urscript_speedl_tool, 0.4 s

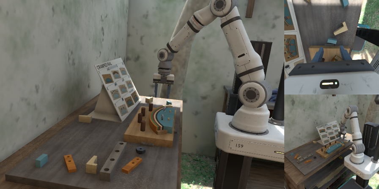R 134 336 1307, 0 100 0, 100 0 -6, 55. Base. Camera 457, 2 25 97, 100 -7 0

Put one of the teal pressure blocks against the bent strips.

speedl(in_tool([0.013, 0.007, 0.084, 0.00, -0.02, 0.59]), a=5)
rq_move(127)
set_base([0.000, 0.000, 0.000])
